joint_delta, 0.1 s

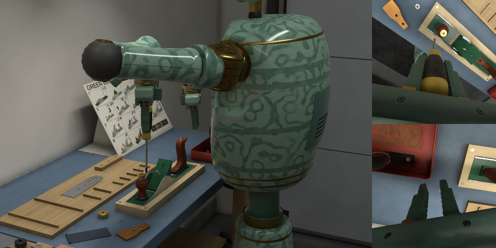R joints 68 49 -83 129 111 -118 -82, 360 -201 1029, -5 -8 -100, -35 93 -6, 20. L joints 112 60 -104 145 126 -99 139, 317 213 1145, 0 -1 -100, 41 -91 1, 29. Torso joints 457. Base. Camera -453 1501 1616, 43 -85 -30, -89 -45 0

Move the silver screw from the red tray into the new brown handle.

R445551526484487474191500 L500500499500500499500490 B500500500
